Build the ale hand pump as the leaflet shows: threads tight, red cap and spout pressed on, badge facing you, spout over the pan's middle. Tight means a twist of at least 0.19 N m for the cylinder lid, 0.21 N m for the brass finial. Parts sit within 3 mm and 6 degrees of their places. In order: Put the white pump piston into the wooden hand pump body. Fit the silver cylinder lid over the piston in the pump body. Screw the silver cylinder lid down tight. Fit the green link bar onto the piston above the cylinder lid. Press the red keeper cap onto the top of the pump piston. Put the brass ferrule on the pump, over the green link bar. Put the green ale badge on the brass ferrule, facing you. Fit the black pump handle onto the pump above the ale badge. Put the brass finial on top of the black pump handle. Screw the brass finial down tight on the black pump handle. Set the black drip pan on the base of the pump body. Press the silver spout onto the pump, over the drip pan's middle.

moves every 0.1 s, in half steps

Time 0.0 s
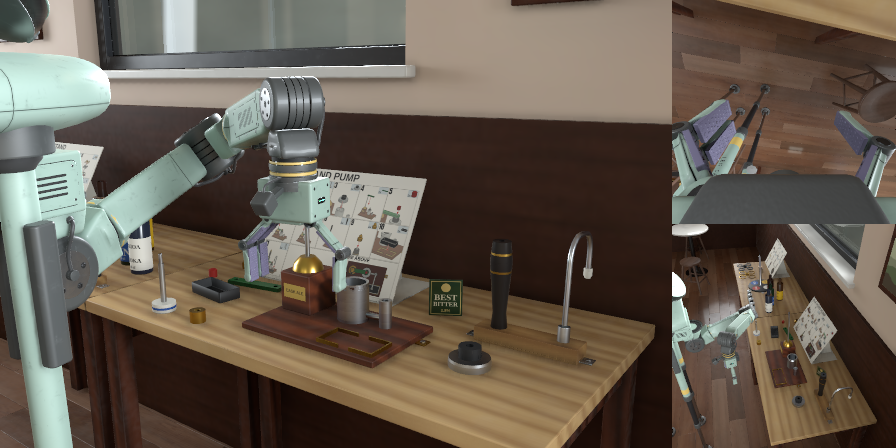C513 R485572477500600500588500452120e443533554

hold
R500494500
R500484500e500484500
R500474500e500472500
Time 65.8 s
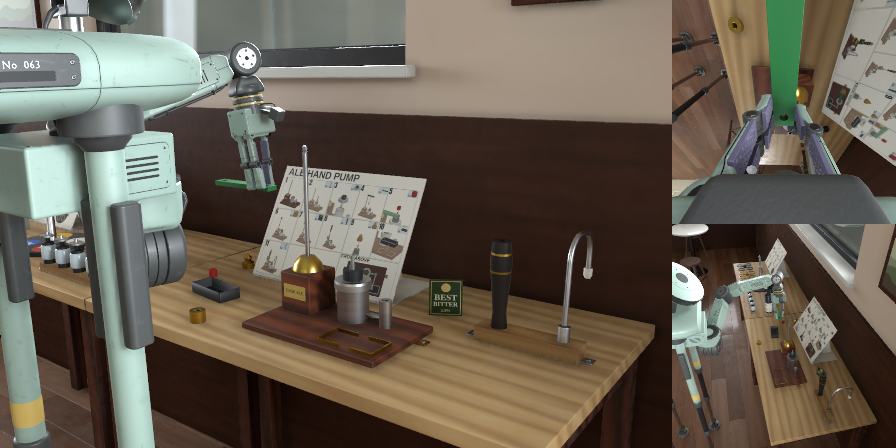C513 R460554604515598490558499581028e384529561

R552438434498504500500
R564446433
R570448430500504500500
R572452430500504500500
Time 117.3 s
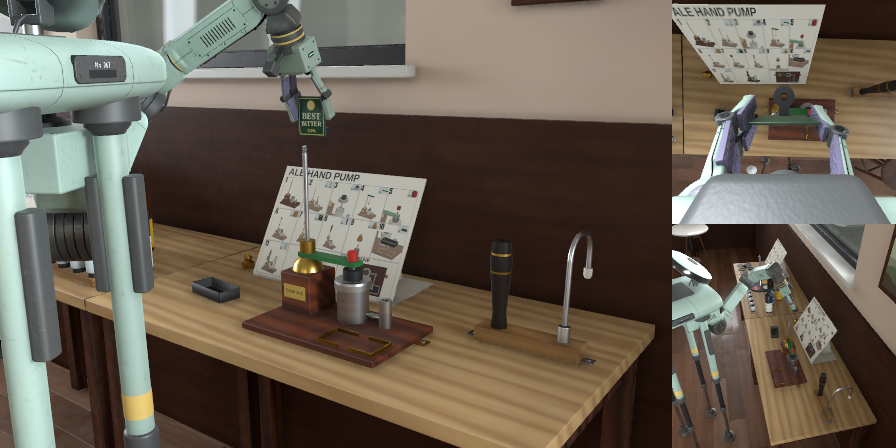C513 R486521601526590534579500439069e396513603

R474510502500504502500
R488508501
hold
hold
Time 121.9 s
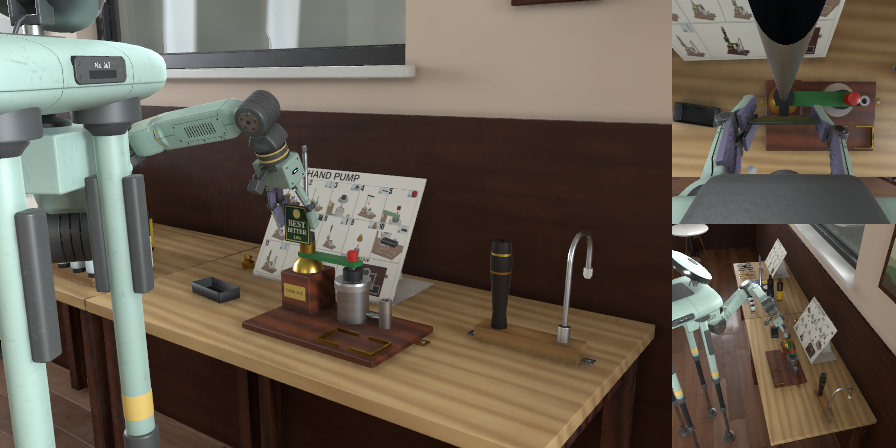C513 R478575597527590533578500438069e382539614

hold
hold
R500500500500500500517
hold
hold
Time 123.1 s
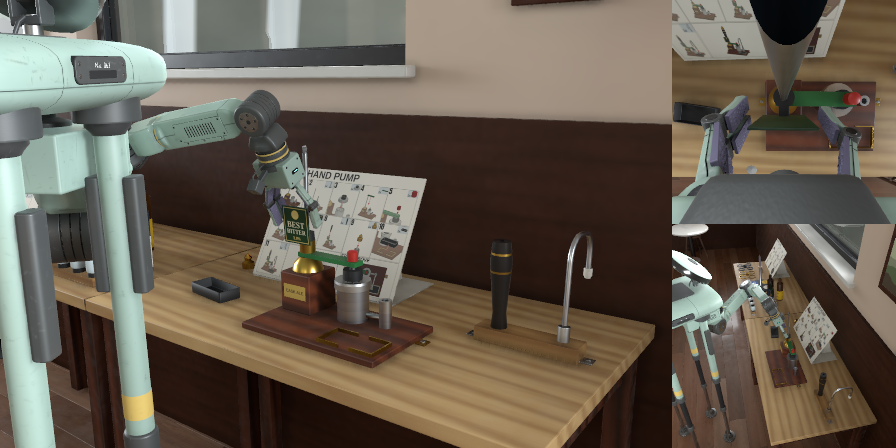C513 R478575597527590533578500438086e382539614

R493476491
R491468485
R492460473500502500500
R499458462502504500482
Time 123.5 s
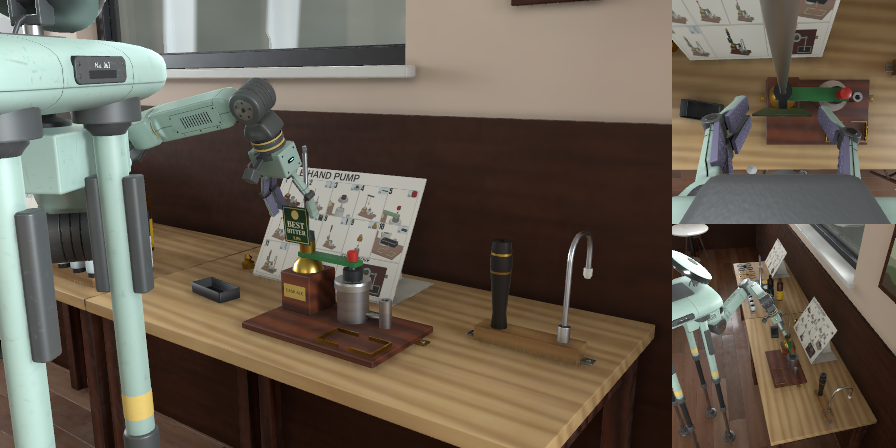C513 R477569594527590533578500438086e382535613

R510464449502506498500e535476495
R524474436502508498500
R539488423502512498500
R549496416502514498500
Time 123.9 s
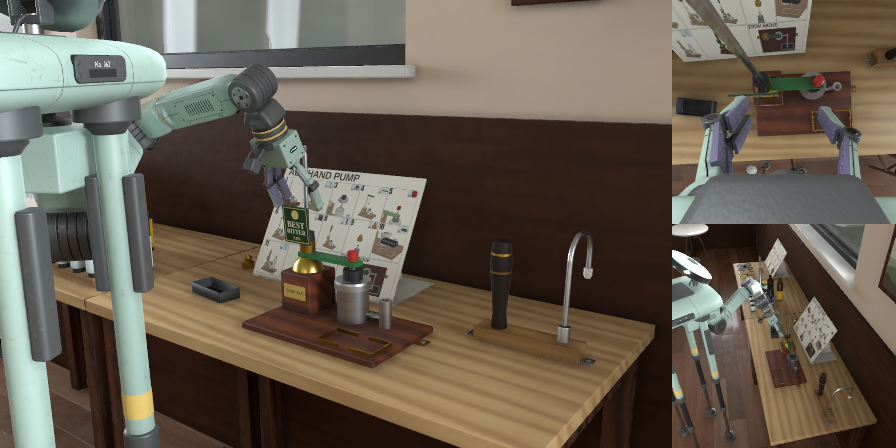C513 R481563580530589533574500433086e392529612

R563502421502514496500
R576504432502516496500
R587502451502516496500
R595502466502516496500
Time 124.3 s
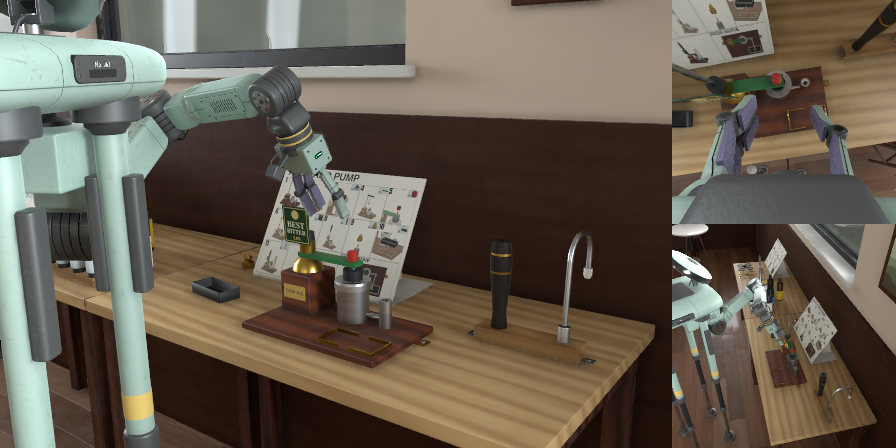C513 R497563566535588532567501425068e410524607

R604502481503514494500e588526486
R611504490503516494500e591546488
R613506494503516494500e580536483
R615504494503516494500e573520474
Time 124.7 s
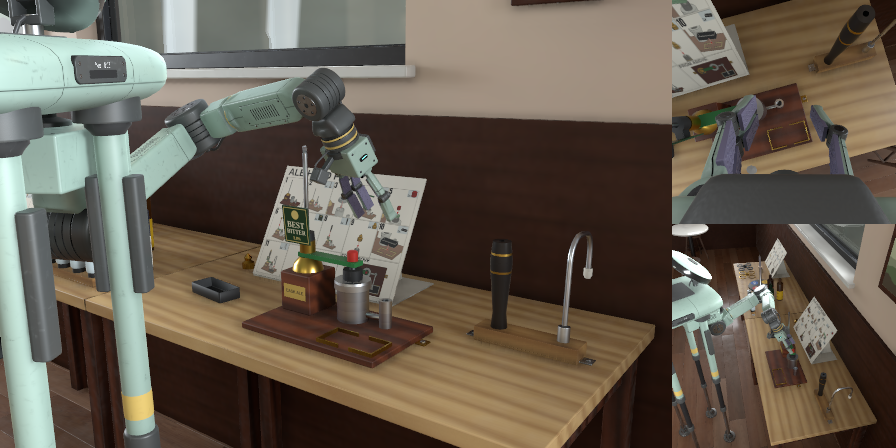C513 R519564563540587529558500419068e428529604

R615502494503516494500e567514470
R615504496503516494500e565514466
R615504496503514492500e563516463
R613504496503514492500e562518461
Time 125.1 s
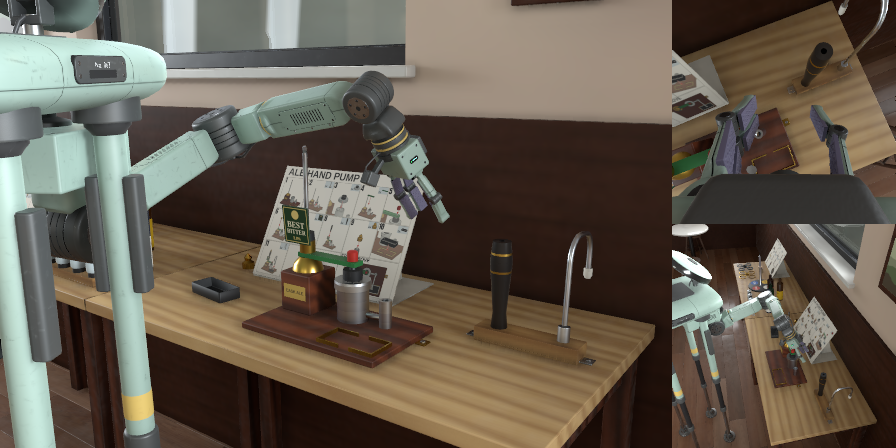C513 R544564561546585526549500413068e443532596

R611504496503514494500e560518457
R607504497503514494500e558518455
R589504498503512494500
R572504498503510494500
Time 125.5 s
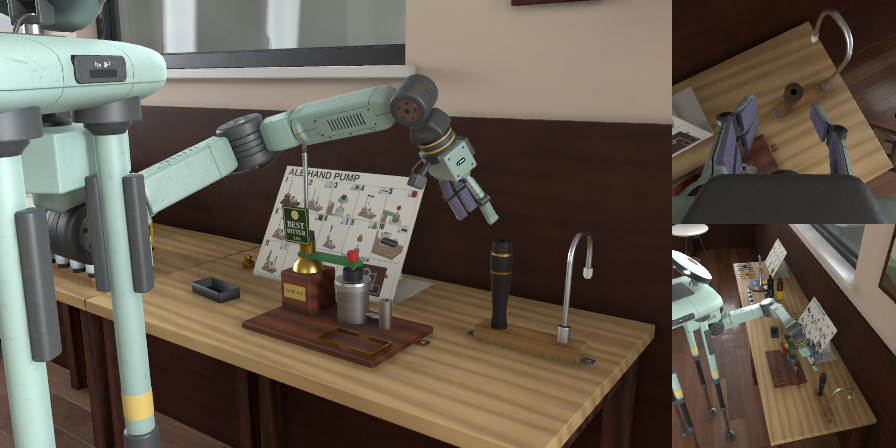C513 R565565560551583522540500408068e456535586

R550502500500508496500
R532502503
R516502505500502498500
hold
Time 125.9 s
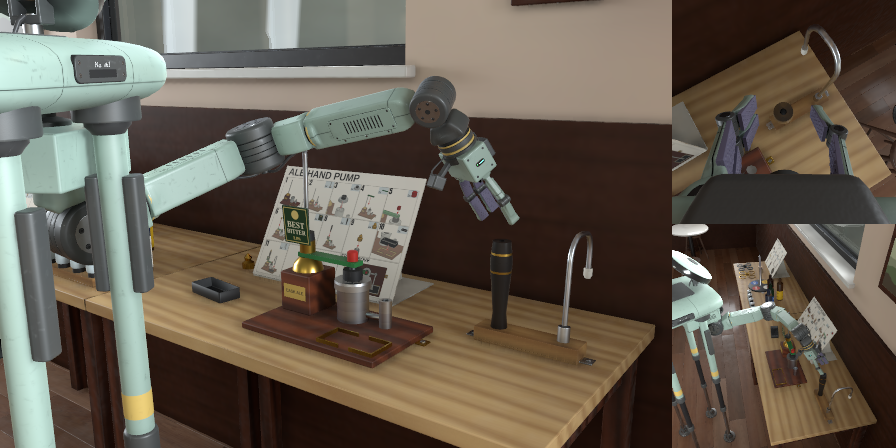C513 R573565560553582521537500407068e460536582

hold
hold
R500500500
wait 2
R500506500
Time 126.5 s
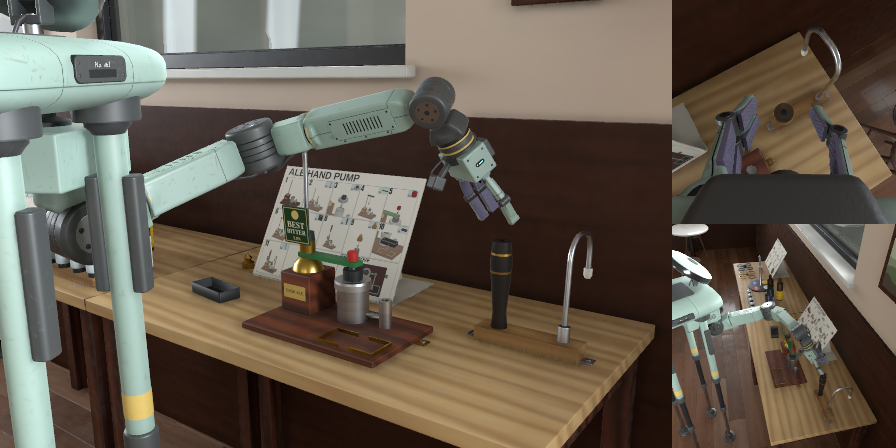C513 R573565560553582521537500407068e460536582

R502516500
R504530502
R504540504
R504550504
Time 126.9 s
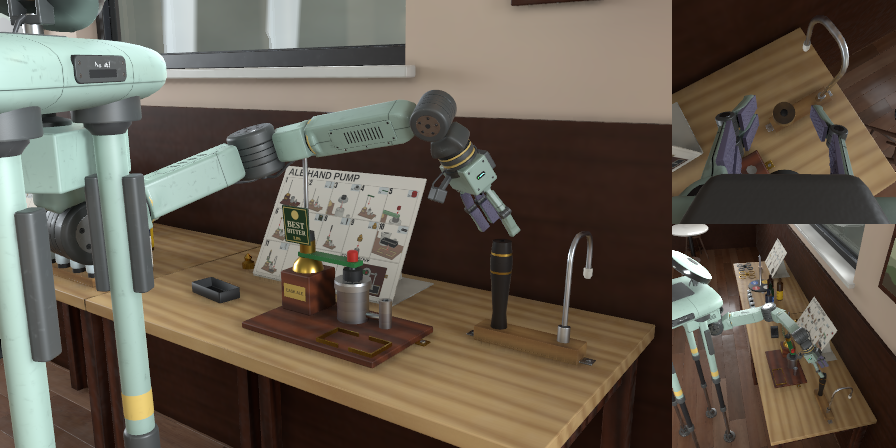C513 R573572560553582521537500407068e460539583

R506558505
R508558503
R508550503
R506544503
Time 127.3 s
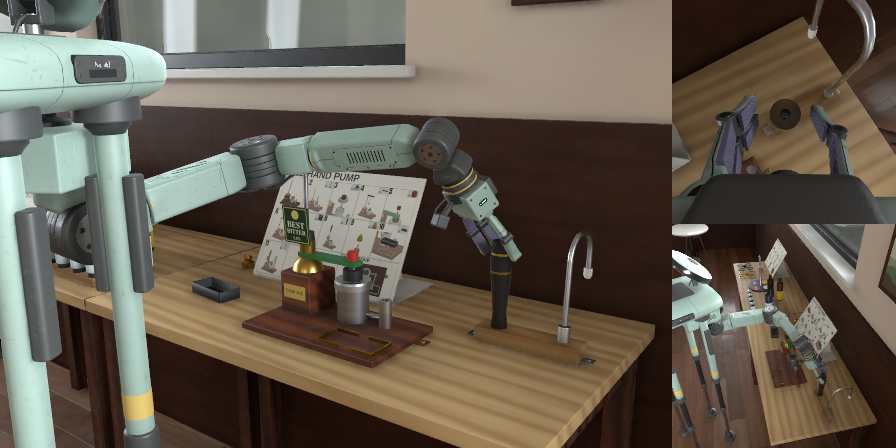C513 R575584561553582521537500407068e460544585

R506538503
R506534503
R504528502
R502520500
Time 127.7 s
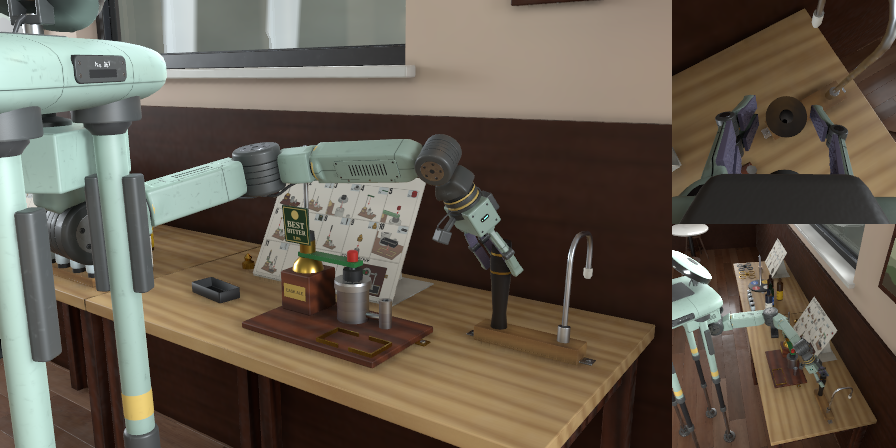C513 R576590562553582521537500407068e461548585

R502512500
hold
hold
R500500500500500500462
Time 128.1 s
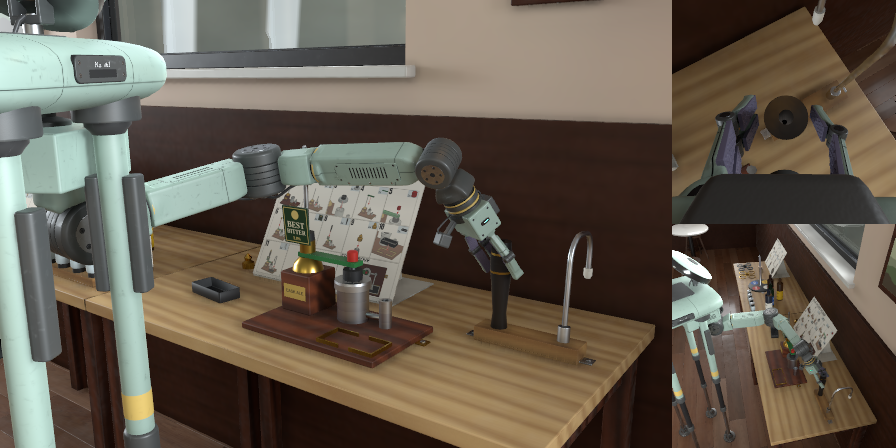C513 R576591562553582521537500407068e461548585

hold
hold
hold
hold
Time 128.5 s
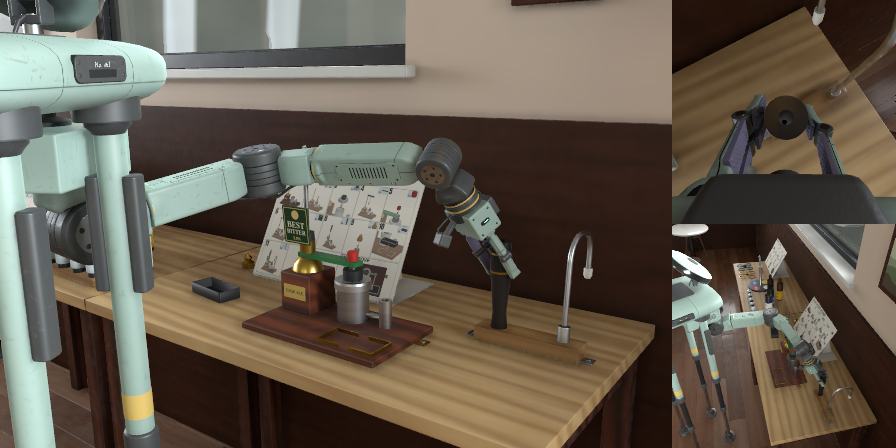C513 R576591562553582521537500407041e461548585

hold
hold
hold
hold
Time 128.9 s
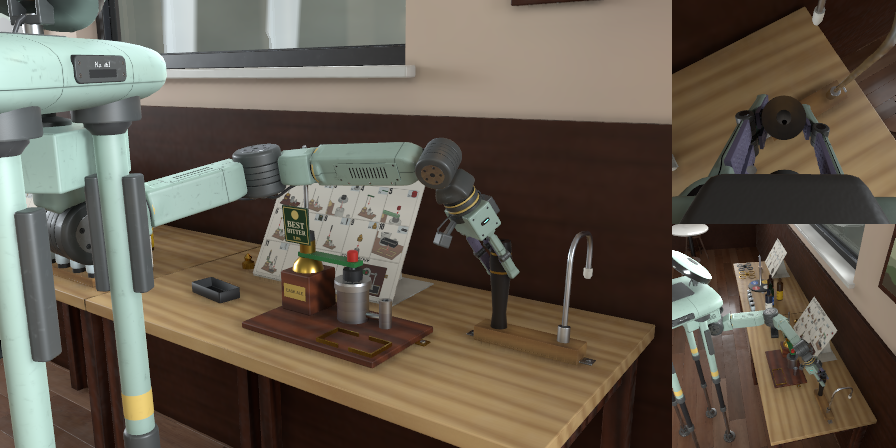C513 R576591562553582521537500407039e461548585

hold
R500496500
R500488500
R500476500
R500464500e500490496
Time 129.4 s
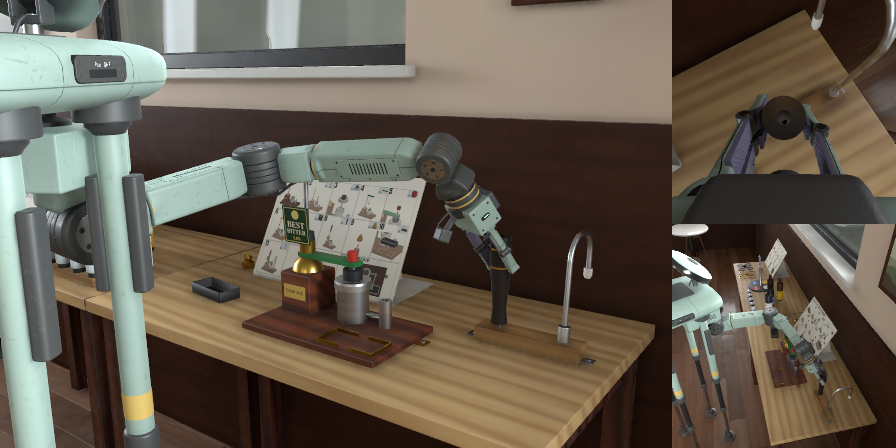C513 R576588562553582521537500407039e461547585

R500452500
R498446500
R498438500
R496438500
